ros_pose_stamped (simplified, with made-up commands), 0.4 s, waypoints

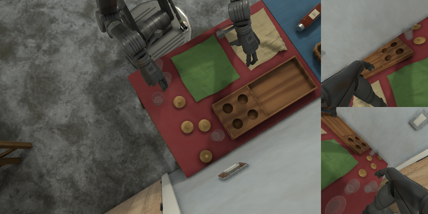R 406 -324 944, 0 1 -100, 100 0 0, 96, tips 15 -12 123, 23 106 124, 6 106 125, -10 40 66, -21 39 60. L 555 22 948, 0 1 -100, -100 0 0, 96, tips 15 12 123, 23 -106 124, 6 -106 125, -10 -40 66, -21 -39 60. Base. Camera 656 -505 2057, -12 10 -99, 63 77 0
right_pose: {position: {x: 0.4063, y: -0.3242, z: 0.9439}, orientation: {x: -0.707, y: -0.707, z: -0.003, w: 0.001}}
right_gripper: {position: 0.0960}
right_thumb: {thumb_x: 0.0151, thumb_y: -0.0123, thumb_z: 0.1230}
right_index: {index_x: 0.0233, index_y: 0.1055, index_z: 0.1243}
right_middle: {middle_x: 0.0061, middle_y: 0.1063, middle_z: 0.1253}
right_ring: {ring_x: -0.0098, ring_y: 0.0403, ring_z: 0.0663}
right_little: {little_x: -0.0211, little_y: 0.0386, little_z: 0.0599}
left_pose: {position: {x: 0.5546, y: 0.0219, z: 0.9483}, orientation: {x: -0.707, y: 0.707, z: 0.000, w: 0.004}}
left_gripper: {position: 0.0960}
left_thumb: {thumb_x: 0.0151, thumb_y: 0.0123, thumb_z: 0.1230}
left_index: {index_x: 0.0233, index_y: -0.1055, index_z: 0.1243}
left_middle: {middle_x: 0.0062, middle_y: -0.1062, middle_z: 0.1253}
left_ring: {ring_x: -0.0097, ring_y: -0.0399, ring_z: 0.0661}
left_little: {little_x: -0.0211, little_y: -0.0386, little_z: 0.0599}
base: {forward: 0.0000, left: 0.0000, turn_left: 0.000}

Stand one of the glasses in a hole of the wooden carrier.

right_pose: {position: {x: 0.4111, y: -0.3197, z: 0.9433}, orientation: {x: -0.707, y: -0.707, z: 0.000, w: 0.001}}
right_thumb: {thumb_x: 0.0149, thumb_y: -0.0120, thumb_z: 0.1231}
right_index: {index_x: 0.0226, index_y: 0.1056, index_z: 0.1243}
right_middle: {middle_x: 0.0062, middle_y: 0.1063, middle_z: 0.1253}
right_ring: {ring_x: -0.0098, ring_y: 0.0406, ring_z: 0.0664}
right_little: {little_x: -0.0209, little_y: 0.0386, little_z: 0.0599}
left_pose: {position: {x: 0.5595, y: 0.0267, z: 0.9451}, orientation: {x: -0.707, y: 0.707, z: 0.001, w: 0.000}}
left_thumb: {thumb_x: 0.0150, thumb_y: 0.0120, thumb_z: 0.1231}
left_index: {index_x: 0.0226, index_y: -0.1057, index_z: 0.1242}
left_ring: {ring_x: -0.0098, ring_y: -0.0402, ring_z: 0.0662}
left_little: {little_x: -0.0209, little_y: -0.0386, little_z: 0.0599}
base: {forward: 0.0750, left: 0.0510, turn_left: 0.013}
